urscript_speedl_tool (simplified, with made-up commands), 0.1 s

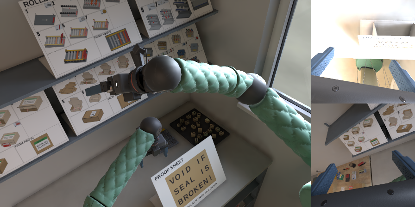R -164 498 614, -77 51 38, 62 46 63, 110. L -63 1030 764, 0 100 0, 89 0 45, 110. Base. Camera 1442, -3 67 74, 100 5 0

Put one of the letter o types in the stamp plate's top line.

right: speedl(in_tool([0.000, 0.000, 0.000, 0.00, 0.00, 0.00]), a=5)
right: rq_move(0)
left: speedl(in_tool([0.000, 0.000, 0.000, 0.00, 0.00, 0.00]), a=5)
left: rq_move(0)
set_base([0.118, -0.119, -0.25])
